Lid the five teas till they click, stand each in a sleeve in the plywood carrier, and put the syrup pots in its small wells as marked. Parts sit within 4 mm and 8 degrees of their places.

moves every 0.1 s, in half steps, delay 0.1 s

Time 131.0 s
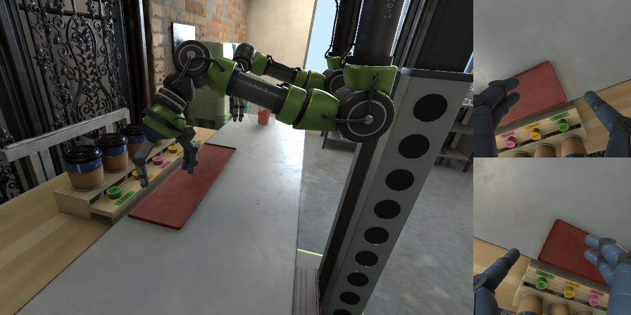C526 R502568499500600500525500403090t500446645i512553647m488553647e592527478 L467568368500600501429500430089t500554645i512447647m488447647e564527371

hold
L502500499
hold
hold
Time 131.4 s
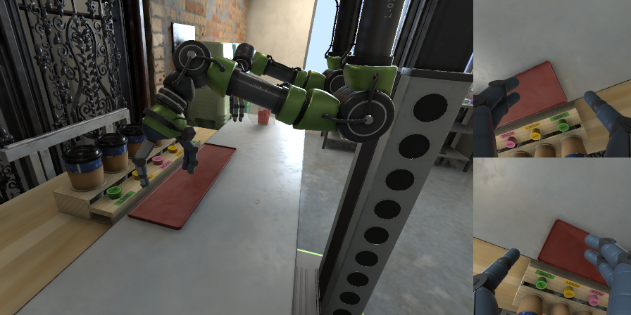C526 R502568499500600500525500403090t500446645i512553647m488553647e592527478 L467568368500600500429500430089t500554645i512447647m488447647e564527371

hold
hold
hold
hold
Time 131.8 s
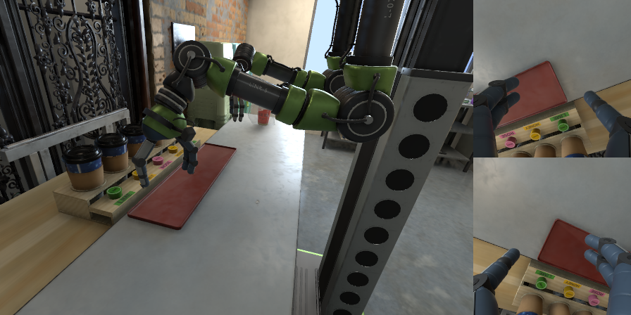C526 R502568499500600500525500403090t500446645i512553647m488553647e592527478 L467568368500600500429500430089t500554645i512447647m488447647e564527371

done
